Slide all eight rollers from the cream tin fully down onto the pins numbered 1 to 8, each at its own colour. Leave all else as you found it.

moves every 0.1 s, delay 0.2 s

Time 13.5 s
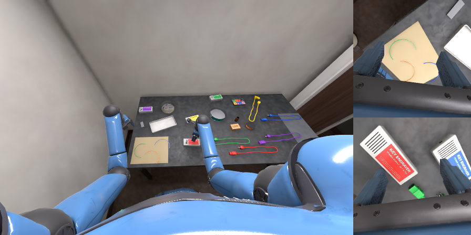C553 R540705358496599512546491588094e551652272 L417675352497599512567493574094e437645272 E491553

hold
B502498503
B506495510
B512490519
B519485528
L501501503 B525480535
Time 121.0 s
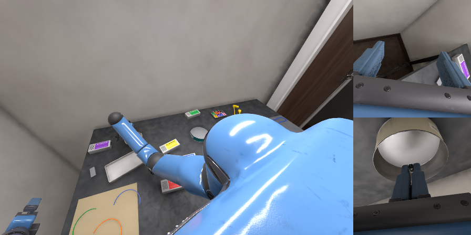C541 R428656388499593536402493516008e483633318 L361643270436558550526455585094e449659202 E454541

R563496524501525513500
R562497524502525513500
R562497524502525513500
R562498524502525514500
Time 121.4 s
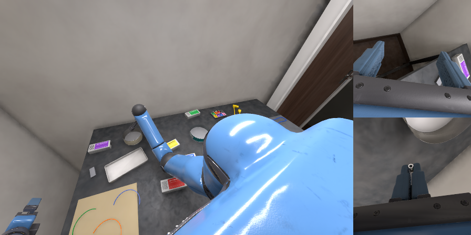C541 R455654399493592538418473550008e498640320 L361643270436558550526455585094e448659202 E454541

R562498523502526514500
R562499523502526515500
R562499523502526515500
R562499523503526515500
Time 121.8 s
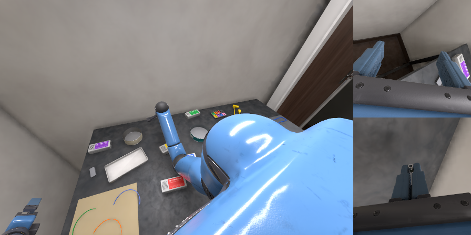C541 R483653409489589544452456576008e513645320 L361643270436558550526455585094e448659202 E454541

R562500523503527515500
R561500523503527516500
R560500523503526516500
R560501523504526516500
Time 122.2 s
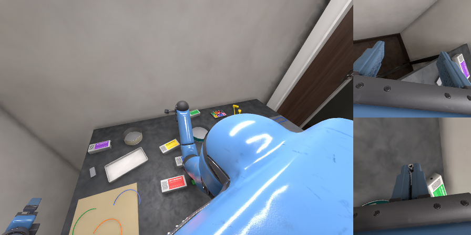C541 R510653419488584552498447585008e525646321 L361643270436558550526455585094e448659202 E454541

R560502523505526516500
R560502523505526517500
R559501524505527517500
R559501524505527517500
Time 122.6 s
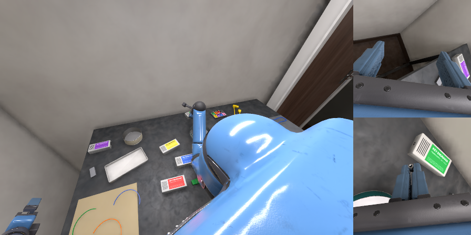C541 R537654430490578562544448573008e535645323 L361643270436558550526455585094e448659202 E454541

R558502524506526517500
R558502525507526517500
R558503525508526517500
R557503525509526517500
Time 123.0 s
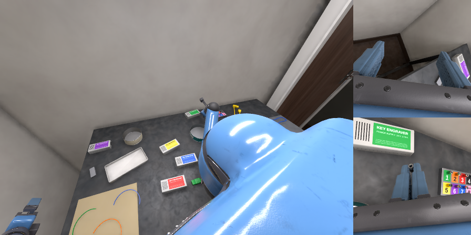C541 R563655441497570571581460543008e545641327 L361643270436558550526455585094e448659202 E454541

R557503526509526517500
R557503527509525517500
R554504526509524517500
R545507523508521514500
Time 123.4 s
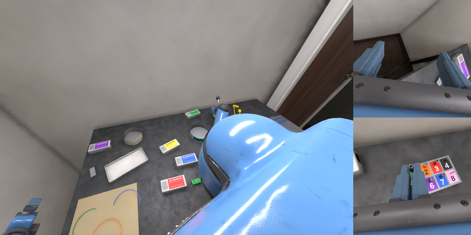C541 R589657452508561579598482503008e554634333 L361643270436558550526455585094e448659202 E454541

R533510519505515510500
R518510513503509505500
R506508507501504502500
R500506503
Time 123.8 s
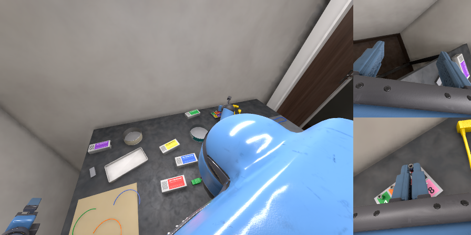C541 R605661460518556581598500478008e561623340 L361643270436558550526455585094e448659202 E454541

R499502501
hold
hold
hold
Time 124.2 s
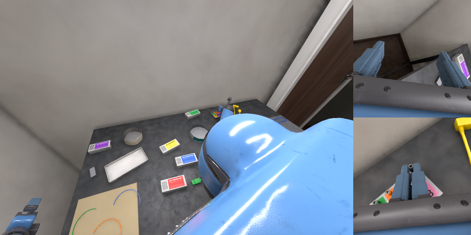C541 R605662461518556580597500477008e561621341 L361643270436558550526455585094e448659202 E454541

hold
hold
R499500500
hold
hold
R500500500
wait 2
R500501500
R500502500
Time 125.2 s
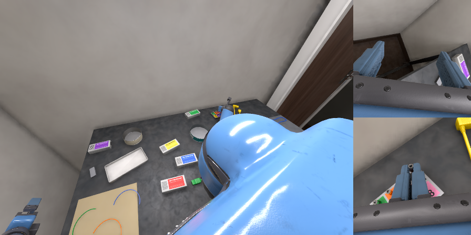C541 R605663461518556580597500478008e561621341 L361643270436558550526455585094e448659202 E454541

R500503500
R500503500501500500500
R500503500
R500504500
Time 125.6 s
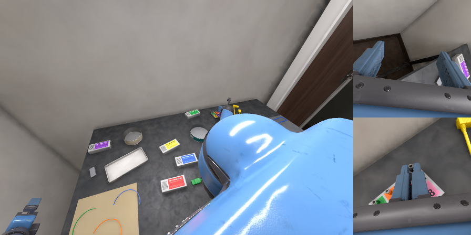C541 R605664461518556581597500478008e561621341 L361643270436558550526455585094e448659202 E454541

R501504500
R500504500
R500504500
R500503500
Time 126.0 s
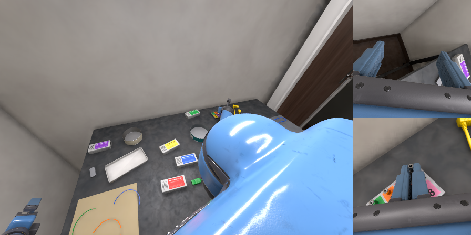C541 R605666461518556581597500478008e561621342 L361643270436558550526455585094e448659202 E454541

hold
hold
hold
hold
R500500500500500500510
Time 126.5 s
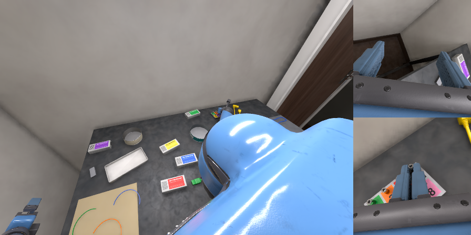C541 R605667461518556581597500478008e561620342 L361643270436558550526455585094e448659202 E454541

R500500500500500500506
hold
hold
hold
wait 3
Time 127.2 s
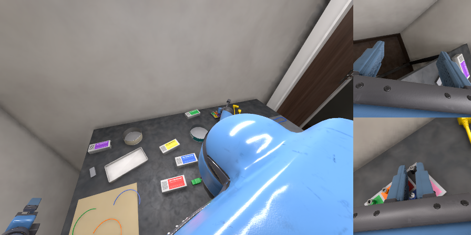C541 R605667461518556581597500478018e561620342 L361643270436558550526455585094e448659202 E454541

R500498499
R499491499
R496483497499498499500
R483477492497492496500
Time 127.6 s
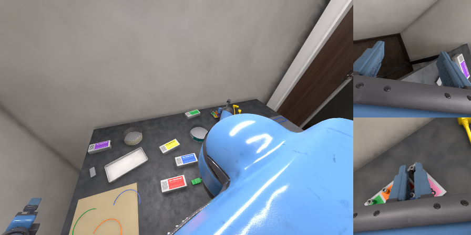C541 R605666461518556581597500478014e561621341 L361643270436558550526455585094e448659202 E454541

R469476486495486493500
R455483482492481490500
R446492481491477488500
R442496481490474487500
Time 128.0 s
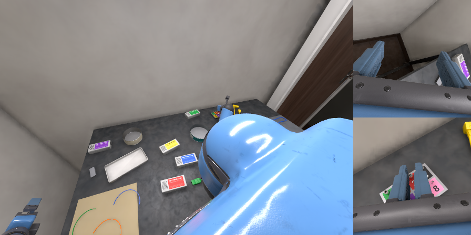C541 R595657456511559580599492493014e556630336 L361643270436558550526455585094e448659202 E454541

R441497481490473487500
R442497481490474488500
R442497480490474488500
R442497479492473488500
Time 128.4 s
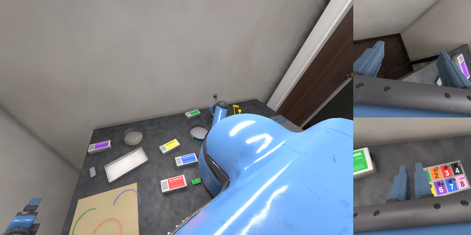C541 R570655448495570571591474532014e548635333 L361643270436558550526455585094e448659202 E454541

R442499478493472489500
R442499478493472489500
R442498479494472489500
R442499479494471489500
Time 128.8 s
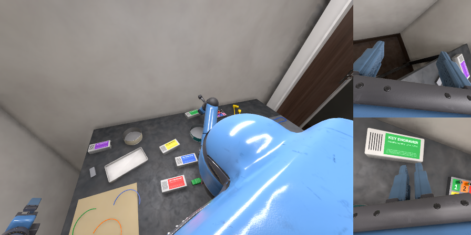C541 R545654438483580557565465568014e540637332 L361643270436558550526455585094e448659202 E454541

R441499478494471489500
R441499478494472490500
R442500477494472491500
R442500476495472491500
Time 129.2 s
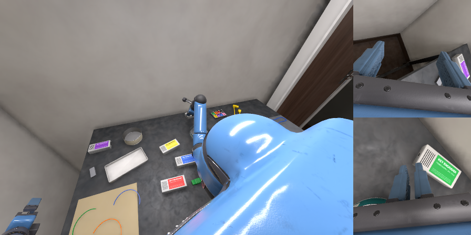C541 R519653429476588541524464590014e530637334 L361643270436558550526455585094e448659202 E454541

R442501475496471492500
R442501475496471492500
R442501475496472492500
R442501475496472492500
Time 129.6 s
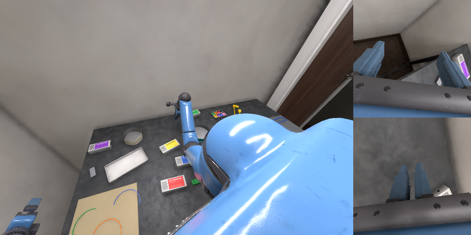C541 R494654418474594524479471593014e519635335 L361643270436558550526455585094e448659202 E454541

R442502475496473493500
R443502473496473494500
R443503472496473494500
R444503472496473494500
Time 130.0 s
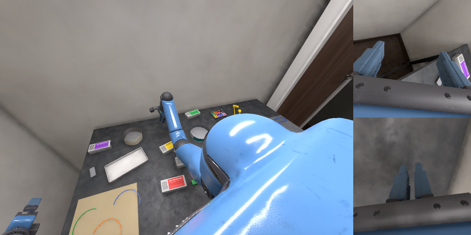C541 R468655407479597508439481577014e505631335 L361643270436558550526455585094e448659202 E454541

R444503471495474495500
R445503471495474495500
R447504472496475495500
R453503475497478496500
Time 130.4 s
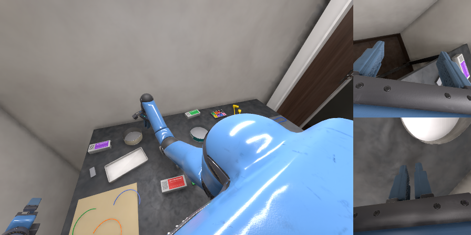C541 R443656394488599494412492546014e489622334 L361643270436558550526455585094e448659202 E454541

R462502480497482497500
R474501486498487498500
R484500492499493500500
R493500497500497500500
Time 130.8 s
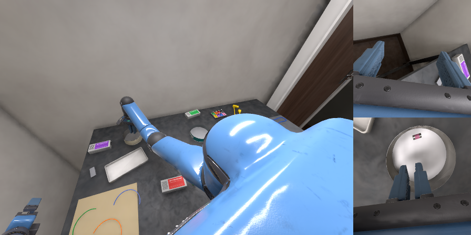C541 R423658384498599487401500517014e477612333 L361643270436558550526455585094e448659202 E454541

hold
hold
hold
hold
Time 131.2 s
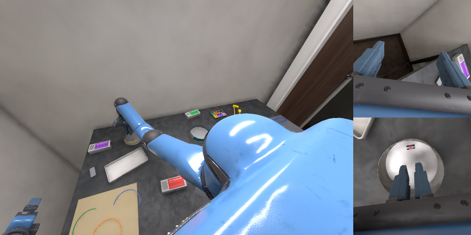C541 R421658383499599486401500512014e475611333 L361643270436558550526455585094e448659202 E454541

hold
R501499500
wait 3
R500506497501500500510
R499513493
